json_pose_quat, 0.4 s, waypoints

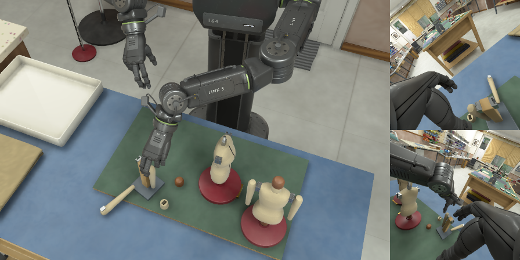R 432 -190 345, 0 31 -95, 100 0 0, 77, tips 13 -5 105, 20 84 106, 6 84 105, -8 33 55, -18 33 50. L 627 -144 208, -2 -10 -100, -98 19 0, 65, tips 12 0 104, 20 -78 106, 5 -78 105, -8 -34 55, -18 -33 50. Base. Camera 1164 91 1149, -57 -12 -81, -20 98 0
{"right": {"position": [0.432, -0.190, 0.345], "rotation": [0.110, -0.699, -0.698, -0.112], "gripper": 0.077, "thumb": [0.013, -0.005, 0.105], "index": [0.020, 0.084, 0.106], "middle": [0.006, 0.084, 0.105], "ring": [-0.008, 0.033, 0.055], "little": [-0.018, 0.033, 0.050]}, "left": {"position": [0.627, -0.144, 0.208], "rotation": [0.039, 0.637, -0.769, 0.031], "gripper": 0.065, "thumb": [0.012, 0.000, 0.104], "index": [0.020, -0.078, 0.106], "middle": [0.005, -0.078, 0.105], "ring": [-0.008, -0.034, 0.055], "little": [-0.018, -0.033, 0.050]}, "base": [0.000, 0.000, 0.000]}

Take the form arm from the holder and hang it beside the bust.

{"right": {"ring": [-0.009, 0.033, 0.055], "little": [-0.018, 0.033, 0.049]}, "left": {"position": [0.626, -0.147, 0.199], "rotation": [0.040, 0.624, -0.780, 0.030], "gripper": 0.066, "middle": [0.005, -0.078, 0.106], "little": [-0.017, -0.033, 0.050]}}
